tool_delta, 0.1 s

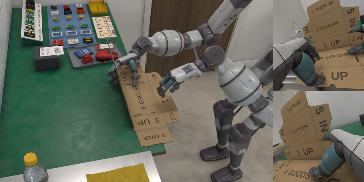R 0 903 1042, 10 48 -87, -92 -29 -26, 72, tips 26 13 153, 30 105 155, 6 106 155. L 193 867 957, -37 93 -1, 75 30 59, 56, tips 22 -20 153, 30 -96 155, 6 -96 154. Base. Camera 1731, 4 68 74, 100 -6 0

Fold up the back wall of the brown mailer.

R491497506499498497508t473491496i501499500m499500500 L487524502515501492501t500499500i500500500m500500500 B500500500
